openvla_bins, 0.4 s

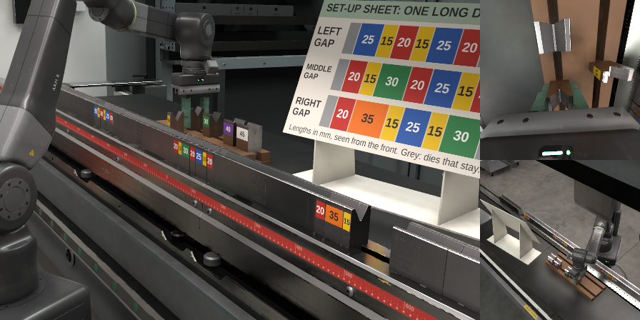R -110 -93 1495, -3 97 25, -83 12 -55, 36. Base. Camera 339, 3 -97 -25

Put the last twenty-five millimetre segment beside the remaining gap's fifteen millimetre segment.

129 108 123 127 128 128 59 128 128 128
